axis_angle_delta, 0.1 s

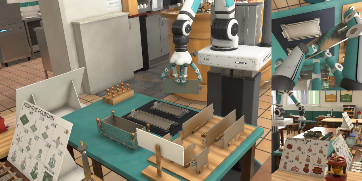R 418 -63 1025, 3 -3 -100, 93 36 2, 0, tips 0 -7 146, 89 -29 145, 6 7 147, -6 6 149, -99 -33 140. Base. Camera 1520 599 1497, -70 -61 -37, -62 78 -9

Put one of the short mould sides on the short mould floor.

position: -2.4 -5.3 -3.7; rotation: -0.02 -0.06 -1.00 17.6; gripper: 0.0; thumb: 0.0 1.4 -0.9; index: 0.0 0.0 0.0; middle: -1.1 -1.2 -1.0; ring: 1.0 -1.4 -1.1; little: -0.1 0.0 0.0
base: 0.0 0.0 0.0
